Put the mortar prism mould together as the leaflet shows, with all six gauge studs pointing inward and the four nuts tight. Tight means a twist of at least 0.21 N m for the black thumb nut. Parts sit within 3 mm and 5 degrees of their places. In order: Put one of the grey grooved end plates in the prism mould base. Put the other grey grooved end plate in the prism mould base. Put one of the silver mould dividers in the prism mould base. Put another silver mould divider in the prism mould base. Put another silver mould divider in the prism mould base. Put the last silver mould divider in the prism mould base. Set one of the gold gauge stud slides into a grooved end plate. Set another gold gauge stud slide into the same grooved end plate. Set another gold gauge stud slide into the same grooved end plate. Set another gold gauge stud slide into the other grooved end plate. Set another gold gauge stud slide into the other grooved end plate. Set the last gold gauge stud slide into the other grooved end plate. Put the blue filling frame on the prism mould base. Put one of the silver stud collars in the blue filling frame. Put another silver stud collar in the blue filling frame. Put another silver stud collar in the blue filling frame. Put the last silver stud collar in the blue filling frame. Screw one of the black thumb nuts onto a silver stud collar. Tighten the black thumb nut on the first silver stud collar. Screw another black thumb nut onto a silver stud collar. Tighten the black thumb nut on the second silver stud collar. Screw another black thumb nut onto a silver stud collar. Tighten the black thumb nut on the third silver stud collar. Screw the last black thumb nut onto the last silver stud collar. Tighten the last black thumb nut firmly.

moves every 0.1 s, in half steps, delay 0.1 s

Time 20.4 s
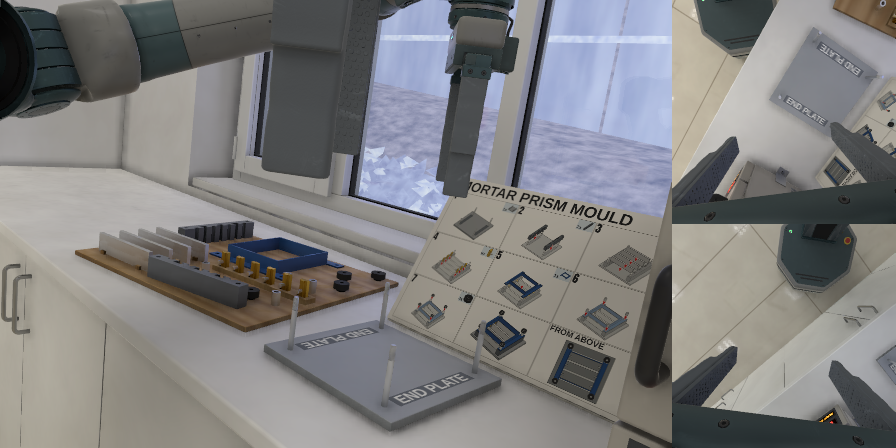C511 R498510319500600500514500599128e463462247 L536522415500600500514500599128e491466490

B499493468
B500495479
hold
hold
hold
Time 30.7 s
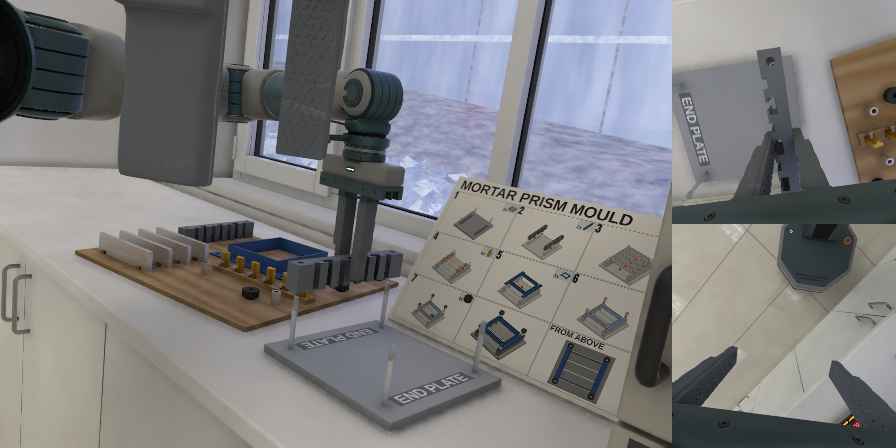C511 R492510307500600500522500598128e449462237 L514565468500600500433500574025e453503528

L497502497
L496504498
L496502498
L496504498
L496502498
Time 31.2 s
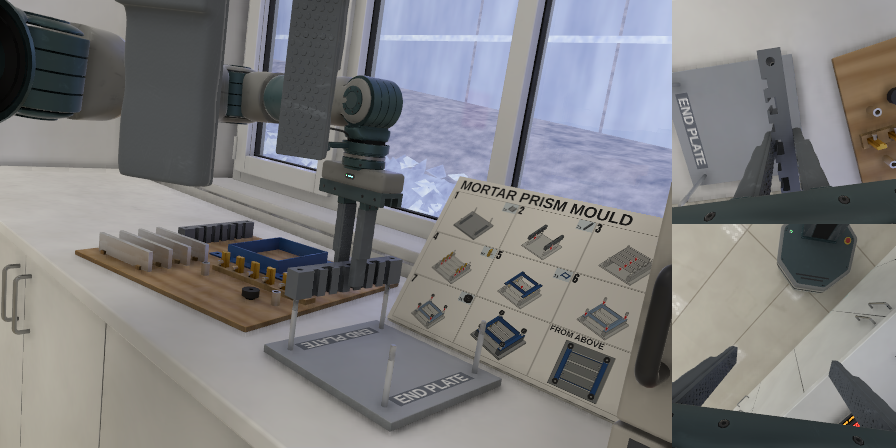C511 R492510307500600500522500598128e449462237 L514568468500600500433500574025e453503528

L496504498
L496502498
L496504498
L497502497
L497504497
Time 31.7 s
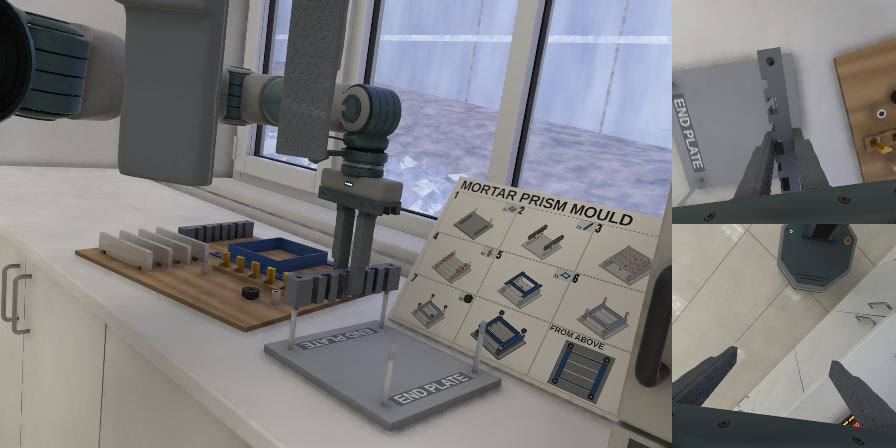C511 R492510307500600500522500598128e449462237 L514571468500600500433500574025e453504528

L497504497
L496500498
L496496498
hold
hold
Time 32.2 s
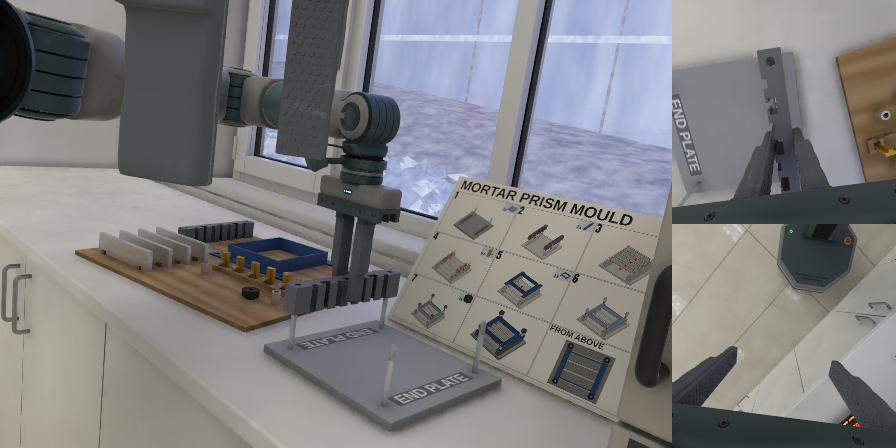C511 R492510307500600500522500598128e449462237 L514573468500600500433500574025e453504528

hold
hold
hold
hold
L495486497
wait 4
L497498497
L497512497
L497530497
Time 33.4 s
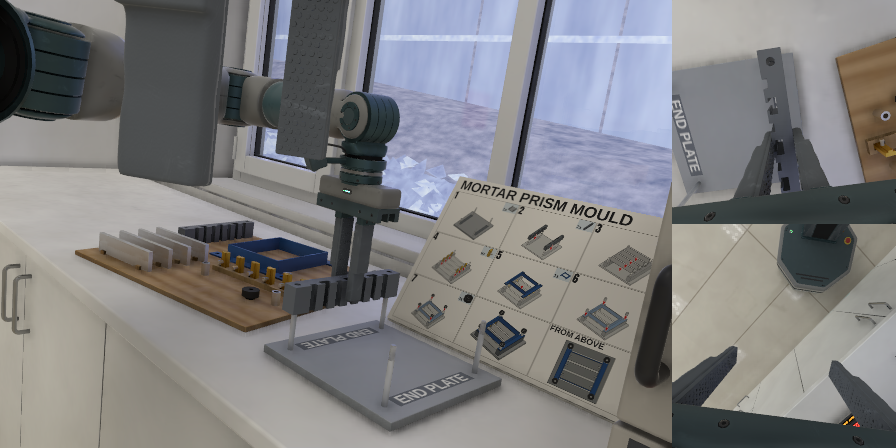C511 R492510307500600500522500598128e449462237 L513573468500600500433500574025e453504528

L496544498
L496548498
L496546498
L496534498
L496520498
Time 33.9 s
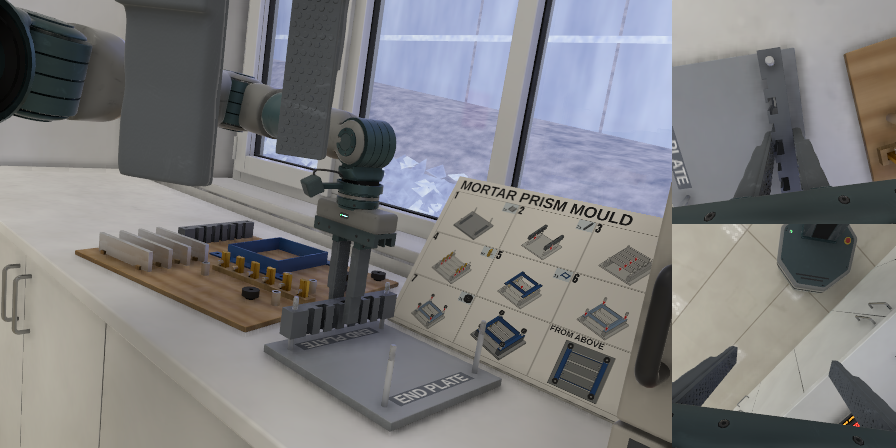C511 R492510308500600500522500598128e449462237 L513583468500600500433500574025e453506528

L496506498
hold
hold
hold
L496498498500500500510
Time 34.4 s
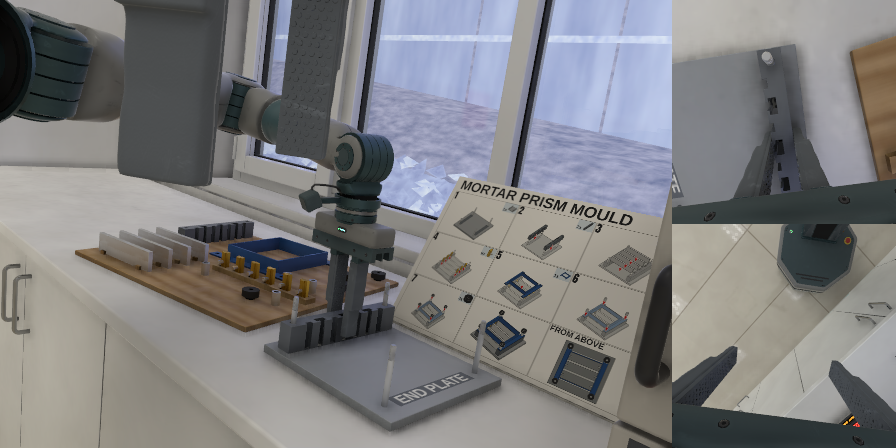C511 R492510307500600500522500598128e449462237 L513588468500600500433500574025e454507528

hold
hold
hold
L498498499
L498482499
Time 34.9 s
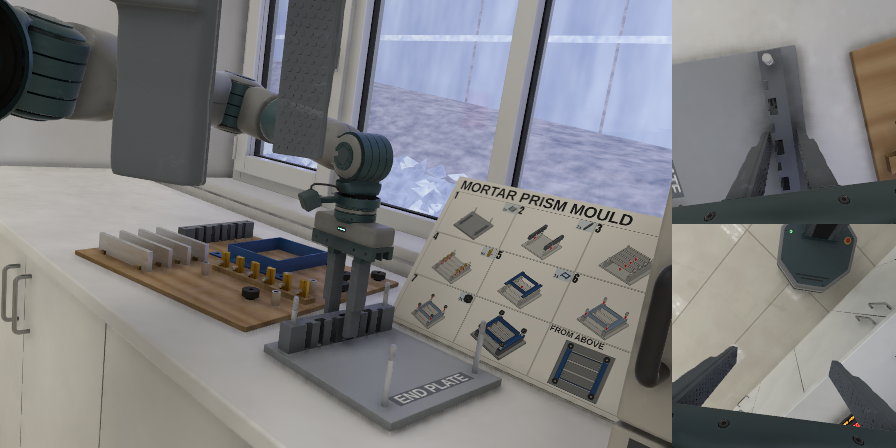C511 R492510307500600500522500598128e449462237 L513587468500600500433500574035e454507528

L496460500
L490436511500494500500
L480422528500484500500
L464428563500458500500
L446444598500434500503
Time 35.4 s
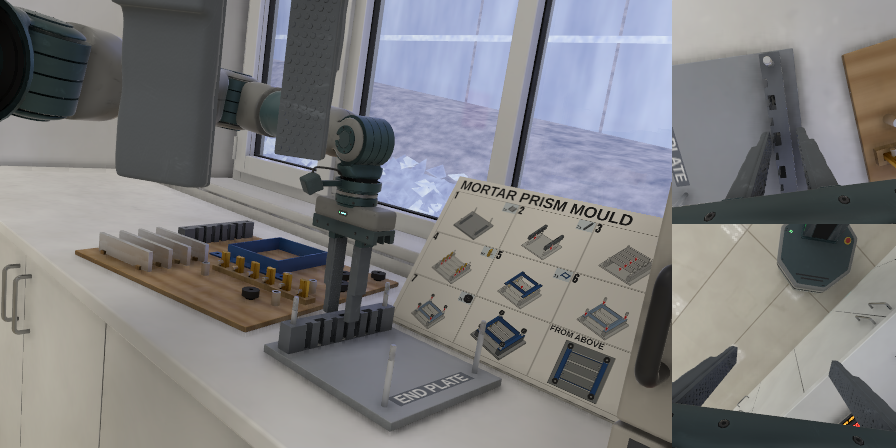C511 R492510307500600500522500598128e449462237 L513580469500600500431500572036e451505529

Re504502502 L429464624500412500500e370480537
L424476637500402500500
L420486639500398500500
L422490640500398500500
L422492640500398500500e368492509
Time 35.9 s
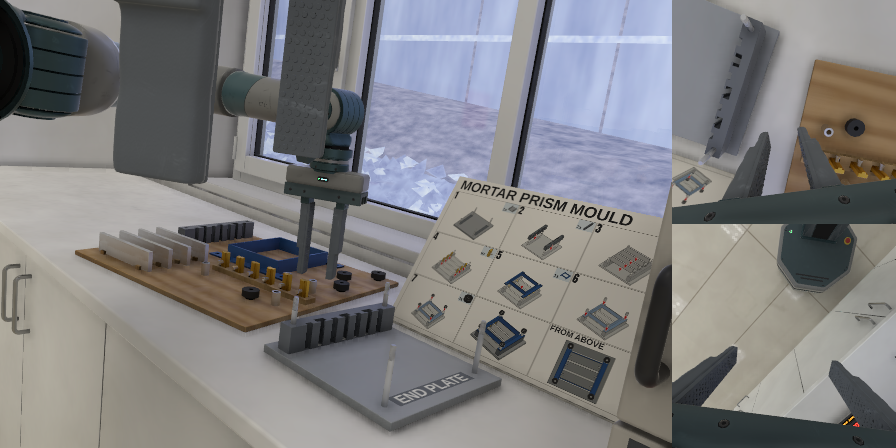C511 R492510308500600500522500598128e449462237 L500572493501600500403501524039e426501536

L422492640500398500500e380492502
L422494640502398501500e389492497
L421494642502398501500e400492493
L421496642502398501500e408494490
L421494642500398500500e417494488
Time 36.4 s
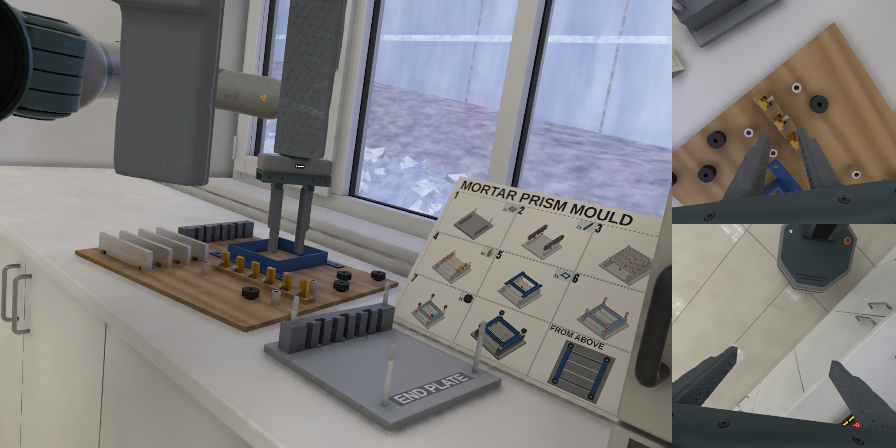C511 R492510307500600500522500598128e449463237 L485572521500600500411500455039e401499536

L422496640500400500500e426498488
L421496642502400501500e441494488
L422498640502398501500e452494489
L422500640502398501500e460498490
L422498640502398501500e468502492
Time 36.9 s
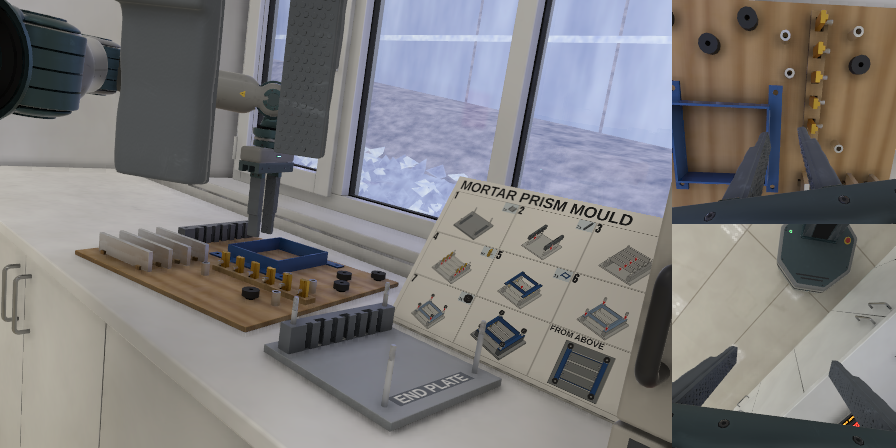C511 R492510307500600500522500598128e449463237 L470571549500600499461499408039e386498534

L421498642502398501500
L421500642502398501500
L423502643502398501500
L425504639502400501500e520506505
L426506636504404502500e533510509
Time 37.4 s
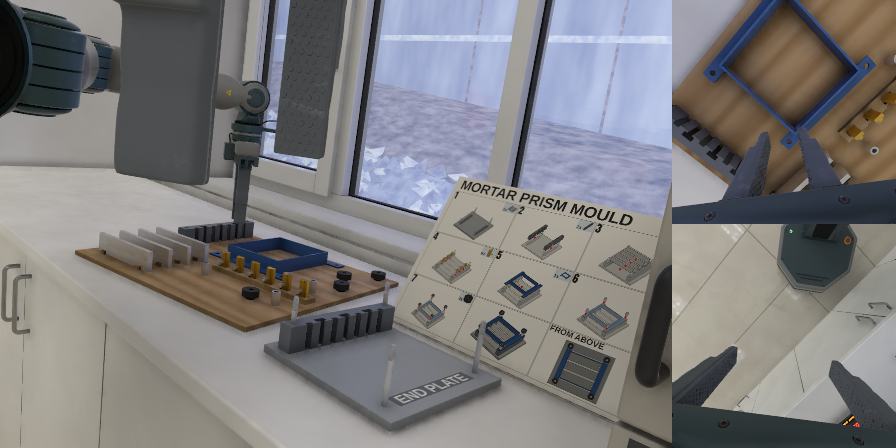C511 R492510307500600500522500598128e449462237 L454572578500600499531499405039e383498533

L432508623504416500500e537516511
L442512606504432500500
L458518576504456500500
L474522547
L487516523502492501500
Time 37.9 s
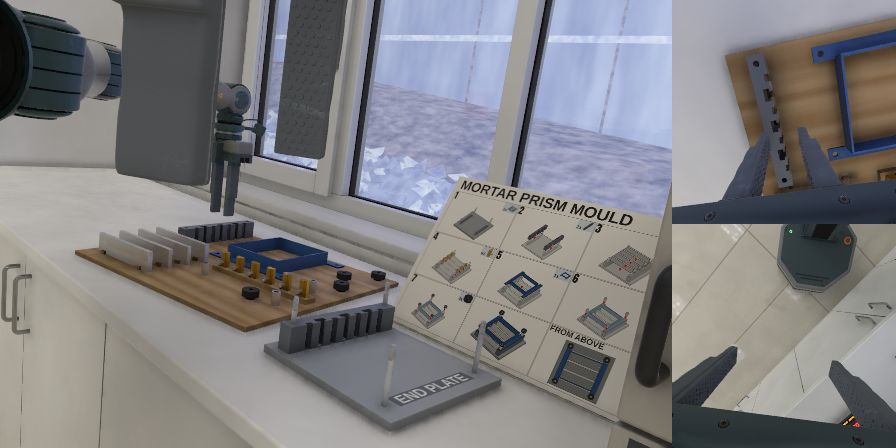C511 R492510307500600500522500598128e449463237 L442574601501600499577499436039e389501534

hold
hold
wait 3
L499498497
L501500498
hold
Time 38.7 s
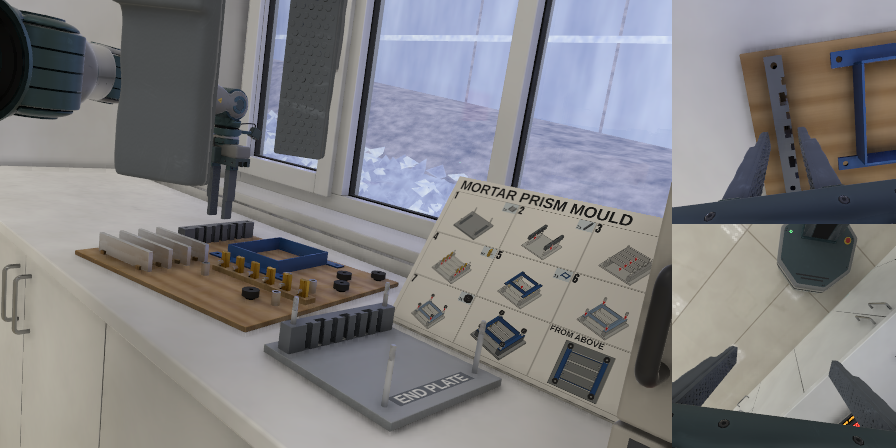C511 R492510307500600500522500598128e449463237 L440577604500600500579500439039e391501535

hold
hold
L498512499
L498528499502500501500
L498548499
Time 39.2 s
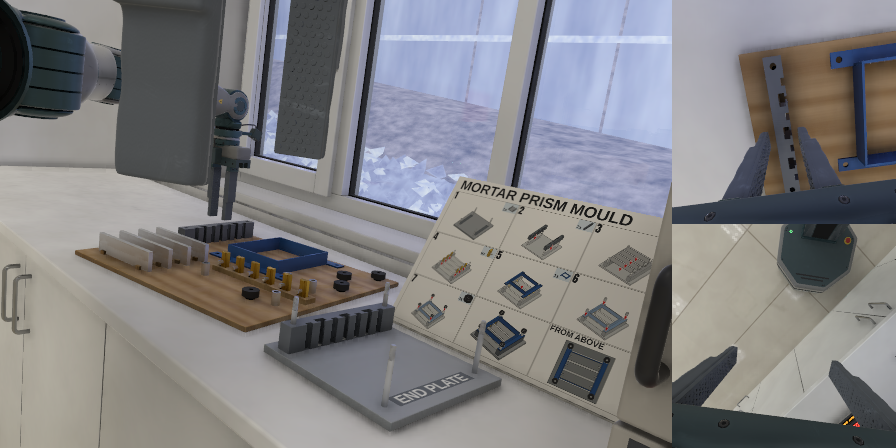C511 R492510307500600500522500598128e449463237 L441578604500600500579500439039e392502535

L500558500
L498552499
L498540499
L496522498
hold
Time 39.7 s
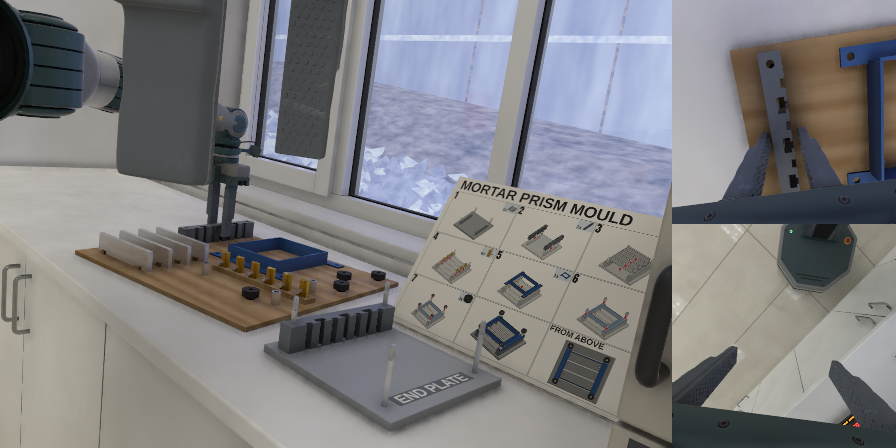C511 R492510307500600500522500598128e449463237 L441588605500600500579500439039e393505535

hold
L498498499501500498461
hold
hold
hold
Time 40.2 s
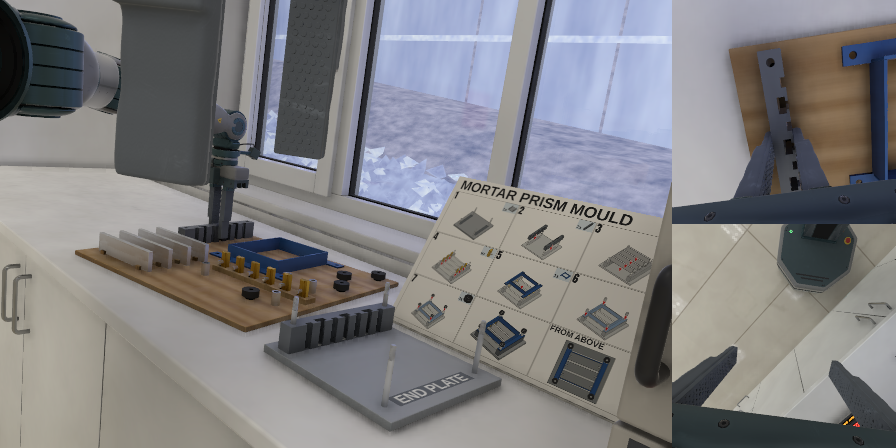C511 R492510307500600500522500598128e449463237 L441589605500600500579500439025e393506535

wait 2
L499480497
L500458496500504500500e496492500
L507422485500518500500
L515390467500534500500
L535372430501554498500
L554382397501568498500e460456490
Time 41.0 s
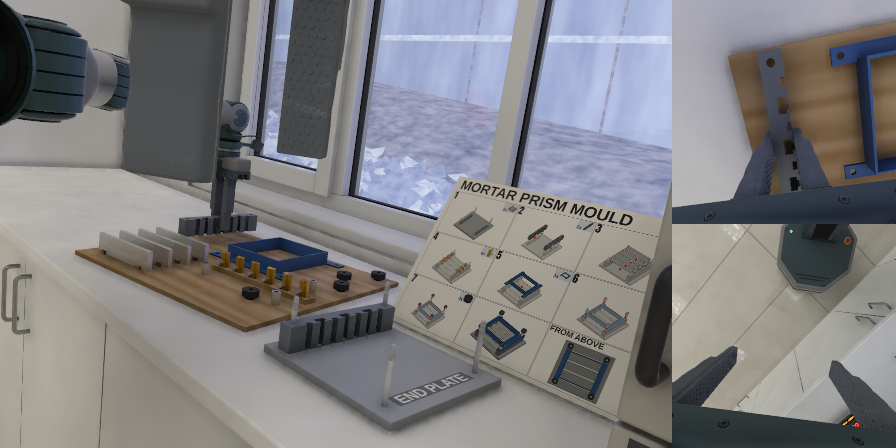C511 R492510308500600500522501598128e449463237 L442581604500600500574500433025e391503535

L574416369500578500500e468472492
L584432356500582500500
L588452349500584500500
L589458345498584499500e510492502
L588466343498584499500e520500505
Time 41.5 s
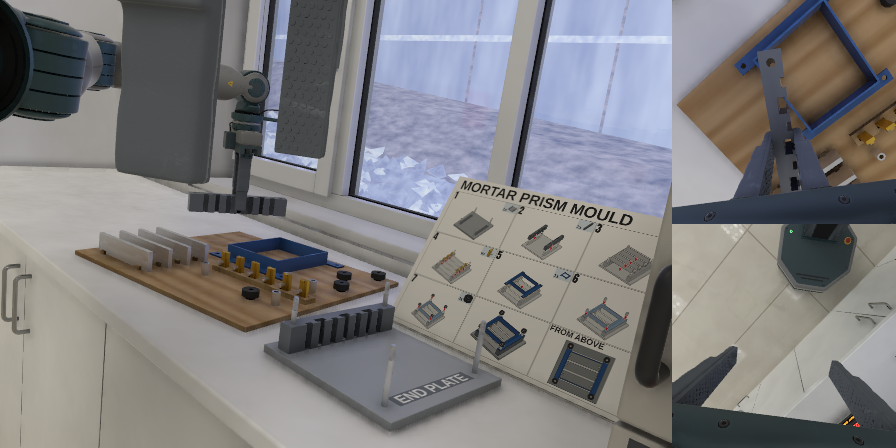C511 R492510308500600500522500598128e449463237 L456565580500600501531501405025e384496533

L589472341498584499500e540502510
L591474342500584500500e554502512
L591480342500584500500e567504513
L594482341500584500500e577506514
L594482341498584499500e591510513
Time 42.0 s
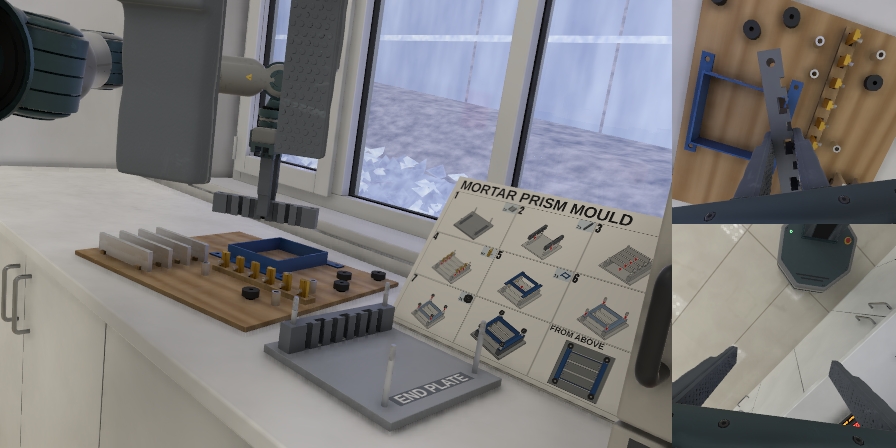C511 R492510307500600500522500598128e449463237 L474562549500600501473501404025e390496534

L592484340498584499500e605510511
L591484342498582499500e617516508
L591484342498582499500
L591486342500582500500
L591486342500584500500
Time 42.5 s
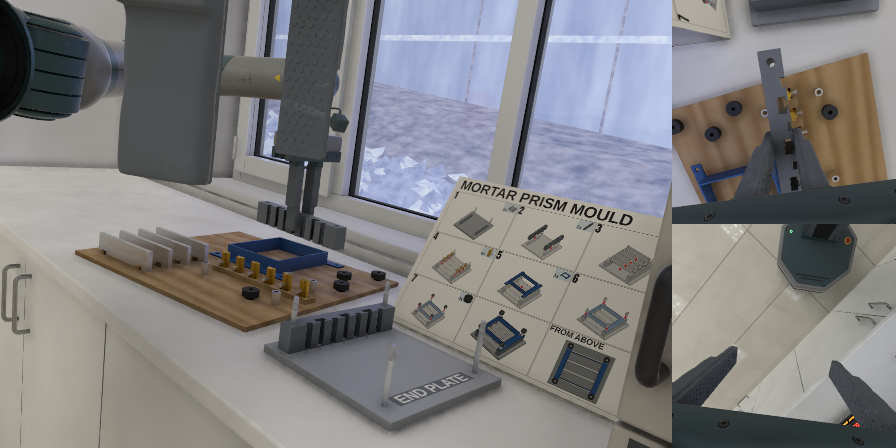C511 R492510308500600500522500598128e449463237 L493561519500600501425501434025e410498537

L591488342500584500500
L591488342498584499500
L591488342498582499500
L588488343498582499500
L589490341498582499500
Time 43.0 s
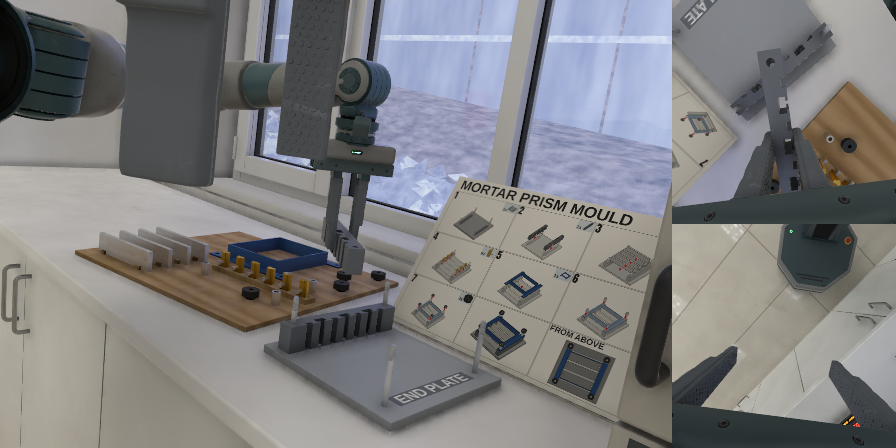C511 R492510307500600500522500598128e449463237 L512560488500600501401500487025e441501532

L588490343500584500500e664514422
L588492343500584500500e659514408
L590494343501582498500e649512402
L587494346499578497500e640510393
L578500360499568497500e621512395
